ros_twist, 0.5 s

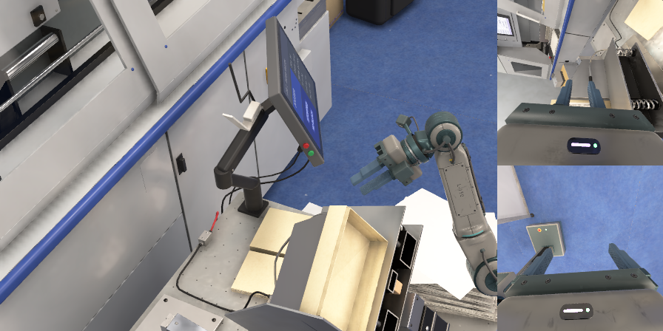R 353 -530 1251, 0 0 -100, 0 -100 0, 110. L 653 547 1265, 67 51 -54, -41 -34 -84, 30. Camera 145 1708 2443, 43 -62 -66, -87 -49 -10

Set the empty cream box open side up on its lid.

right_twist: {linear: {x: 0.000, y: 0.001, z: 0.000}, angular: {x: 0.00, y: 0.00, z: 0.00}}
right_gripper: {position: 0.110}
left_twist: {linear: {x: -0.095, y: 0.184, z: 0.096}, angular: {x: 0.01, y: -0.01, z: 0.16}}
left_gripper: {position: 0.030}
